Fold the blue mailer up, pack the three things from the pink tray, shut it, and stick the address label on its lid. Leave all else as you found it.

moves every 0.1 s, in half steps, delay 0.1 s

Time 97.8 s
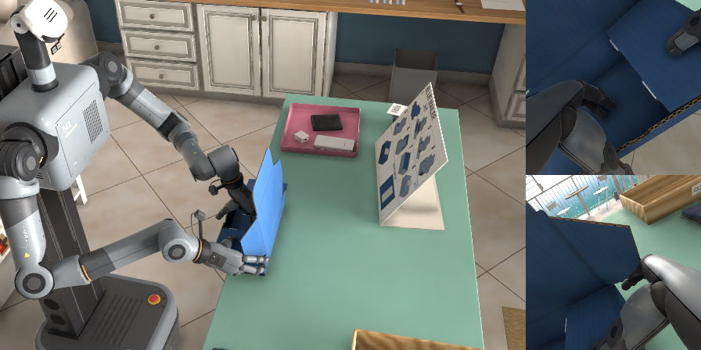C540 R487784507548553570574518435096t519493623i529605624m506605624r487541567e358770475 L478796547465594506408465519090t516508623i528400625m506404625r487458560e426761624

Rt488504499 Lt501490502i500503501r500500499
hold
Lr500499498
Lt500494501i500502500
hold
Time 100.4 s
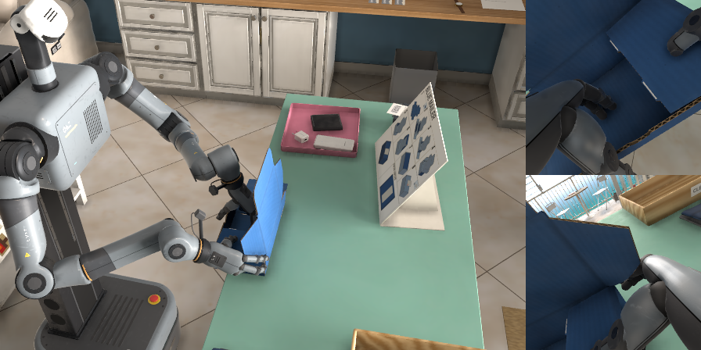C540 R487784506549553569574517435094t517492623i528599625m506605624r487541567e358770475 L478796547465594506408465519088t516507623i528401625m506405625r487459562e426761624

Lr500499498
Ri499490502 Lt500492501r500499498
Lt501489502i500503500m500501500r500499498
Lt501489502i500504501m500502500r500499498
Lm500501500r500499498
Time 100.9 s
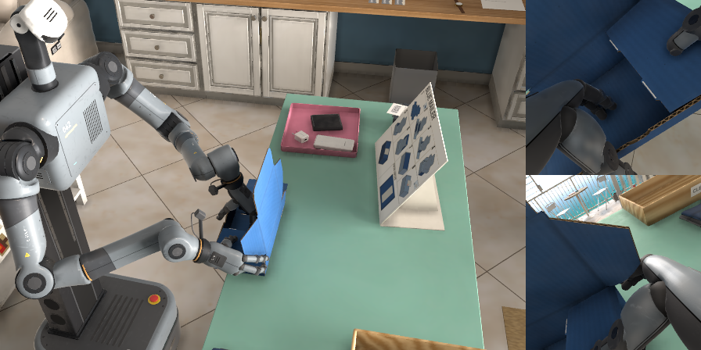C540 R487784506549553569574517435094t517492623i528599625m506605624r487541567e358770475 L478796547465594506408465519085t516504624i528401625m506405625r487458559e426761624

Lt500494501i500502500m500499500
Lt500496501i500501500r500501500
Rt489503499 Lt500498501m500498500r500501502
Lm500498500r500501503
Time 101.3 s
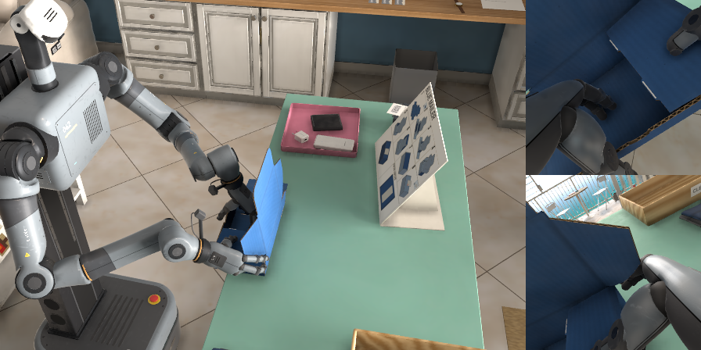C540 R487784506549553569574517435094t517492623i528599625m506605624r487541567e358770475 L478796547465594506408465519085t516504624i528400625m506406625r486457557e426761624

Lt501496501r500501503
Rt489504499 Lt501491501i500502500m500501500
Lt501487502i500504501m500503500r500500499
Lr500499498
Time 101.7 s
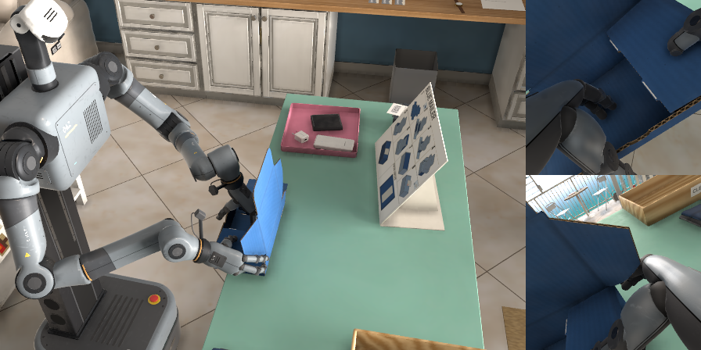C540 R487784506549553569574517435094t517492622i528599626m506605624r487541567e358770475 L478796547465594506408465519086t517505623i528401625m506405625r487459561e426761624

Lt500493502i500503501m500501500r500499497
Lt500496501i500502500m500499500
Lt500497501i500501500m500498500r500501500
Lt500497501m500497500r500501502
Lt500498500i500500501r500501503
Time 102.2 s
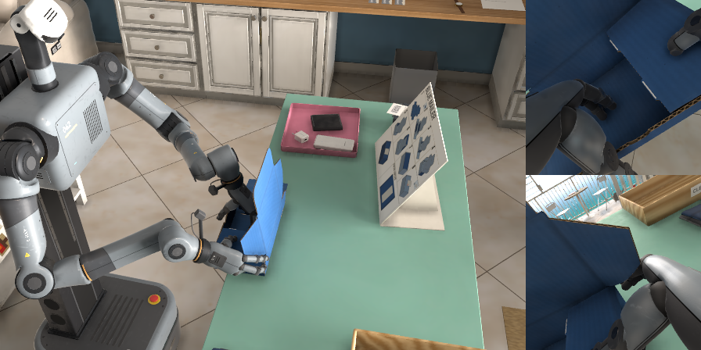C540 R487784506549553569574517435094t517491622i528599626m506605624r487541567e358770475 L478796547465594506408465519086t516505624i528400625m506406625r487458558e426761624

Lr500500503
Lt501495501i500501500
Lt501494502i500501500m500501501
Lr500500499
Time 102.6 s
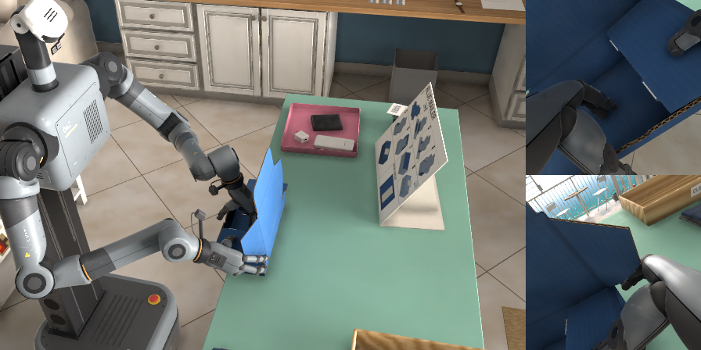C540 R487784506549553569574517435094t517491622i528599626m506605624r487541567e358770475 L478796547465594506408465519086t516506623i528402626m506404625r487459561e426761624

Lt500495501i500500499m500501500
Lt500494501m500499500r500500499
L495534504t500497501m500498500r500501503
L494534506t500500501i500499500m500495500r500501505
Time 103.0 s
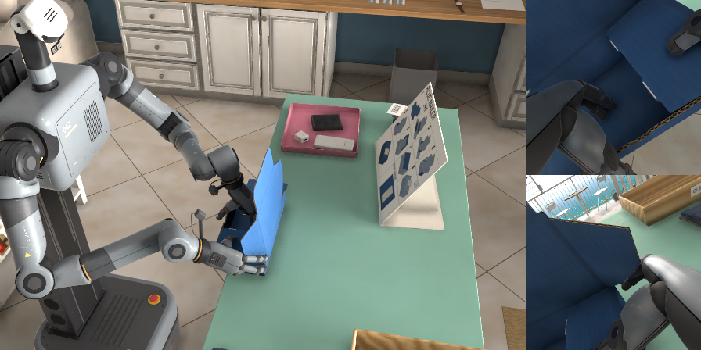C540 R487784506549553569574517435094t517491622i528599626m506605624r487541567e358770475 L478796547465594506408465519088t516506623i528401625m506405625r487459561e426761624

Rt490504499 L492534505t501500500r500501505
Lt501498501m500494500r500500503
Rt490504500 L494534506m500494500
Lt501497501m500493500
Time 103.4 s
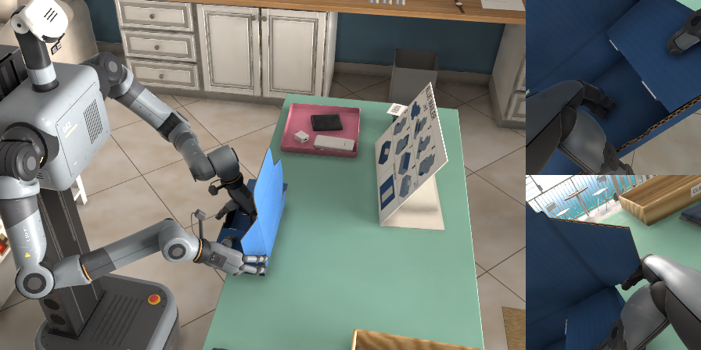C540 R487784506549553569574517435094t517491622i528599626m506605624r487541567e358770475 L477796547465594506408465519092t516510623i529400624m506403624r487460566e426761624

Lm500493500
Lt501495502i500501501m500492500
hold
Lt501495501m500491500
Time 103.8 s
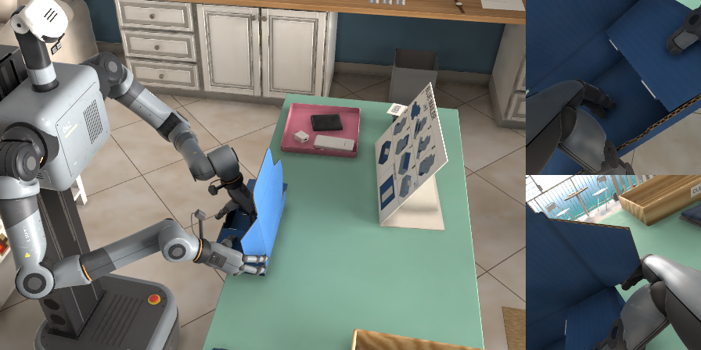C540 R487784506549553569574517435094t517491622i528598626m506605624r487541567e358770475 L477796547465593506409464519093t517510623i529399625m506402624r487460566e426761624

Lt501493502m500491500
Lm500491500
Lt501490503i500502500m500491500
Ri499491501 Lt501491502i500503500m500490500
hold
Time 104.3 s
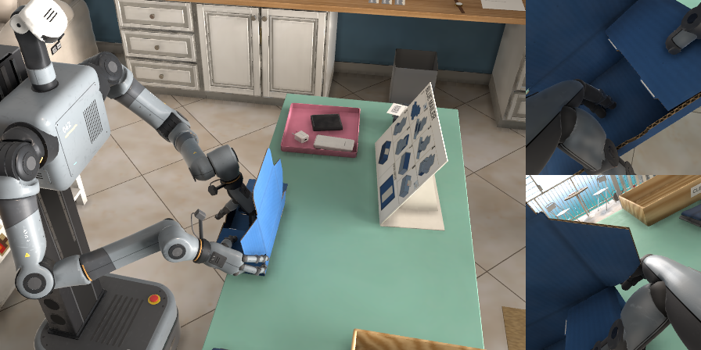C540 R487784506549553569574517435094t517492622i528598626m506605624r487541567e358770475 L477796547465593506409464519091t517508624i529398625m506402624r487460566e426761624

Lm500489500
Ri499489502
Ri499488502 Lt500497501i500504501m500488500
Lm500487500
Lt501497501
Ri499488502 Lt501495501i500505501m500486500
hold
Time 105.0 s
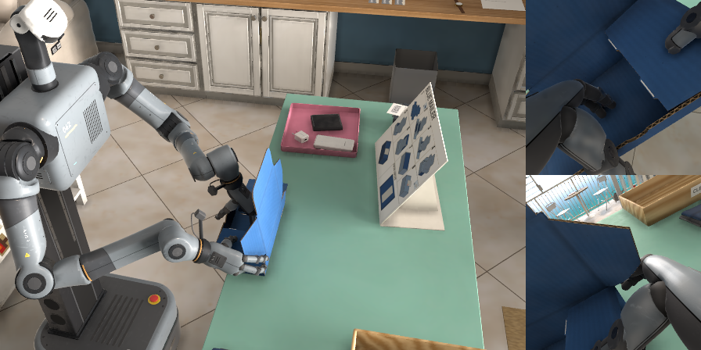C540 R487784506549553569574517435094t517492622i528598625m506605624r487541567e358770475 L477796547465593507409464519090t517507624i529399624m506402624r487460566e426761624

hold
L497534505m500485500
Ri499489502 Li500504502m500484500
Lt501498501m500483500
Lm500483499
Ri499490502 Li500503500m500482499
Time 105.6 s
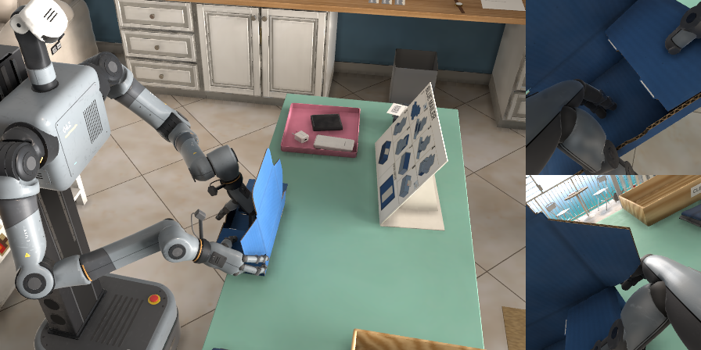C540 R487784506549553569574517435094t517492622i528598626m506605624r487541567e358770475 L477796547465593507408465519089t517507624i528402626m506402625r487460566e426761624

Rt491504499 Lt501496501i500498499
Li500496499m500482499
Ri499491501
Lm500481499
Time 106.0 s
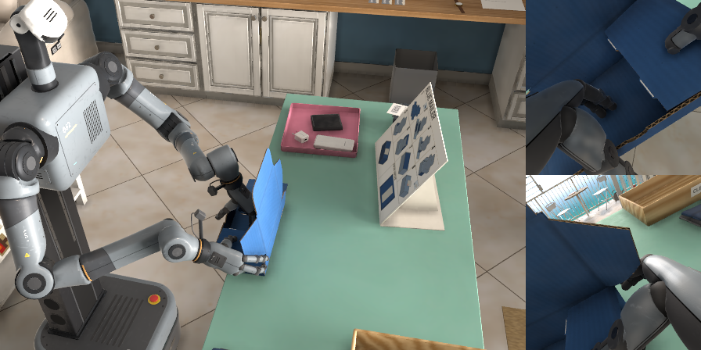C540 R487784506549553569574517435094t517491622i528599626m506605624r487541567e358770475 L477796547465593507409464519089t517506624i528400625m506401625r487460566e426761624

Ri499490502 Lm500481498
Lm500480498
Ri499490502
Lt501498501
Lt501499501m500479498
hold
Ri499490502 Lt501497501
